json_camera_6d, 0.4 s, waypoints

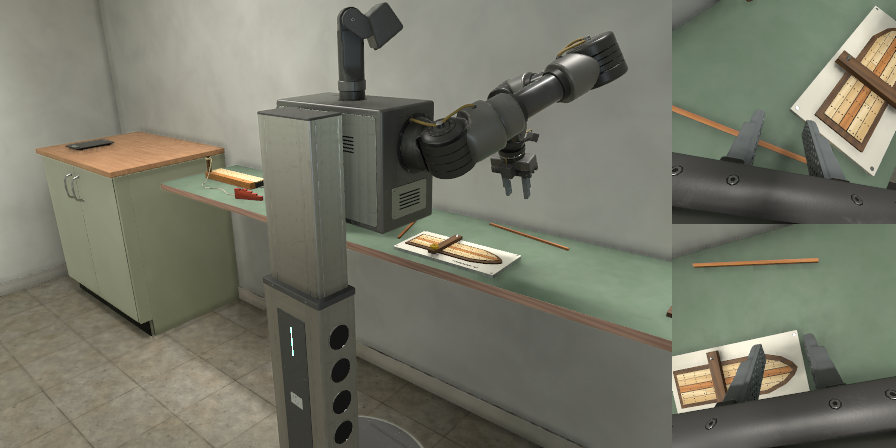R 505 -88 1504, 30 76 57, 72 20 -66, 42. L 247 -59 1793, 67 74 6, -27 32 -91, 42. Base. Camera 651, -4 -94 -34
{"right": {"position": [0.505, -0.088, 1.504], "rotation": [0.620, -0.611, 0.491, 0.723, 0.203, -0.660], "gripper": 0.042}, "left": {"position": [0.247, -0.059, 1.793], "rotation": [0.696, -0.590, -0.408, -0.266, 0.315, -0.911], "gripper": 0.042}, "base": [0.000, 0.000, 0.000]}

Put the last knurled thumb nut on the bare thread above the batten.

{"right": {"position": [0.505, -0.088, 1.505], "rotation": [0.613, -0.608, 0.504, 0.732, 0.196, -0.653], "gripper": 0.042}, "left": {"position": [0.211, -0.090, 1.897], "rotation": [0.697, -0.716, -0.027, 0.282, 0.309, -0.909], "gripper": 0.042}, "base": [0.000, 0.000, 0.001]}
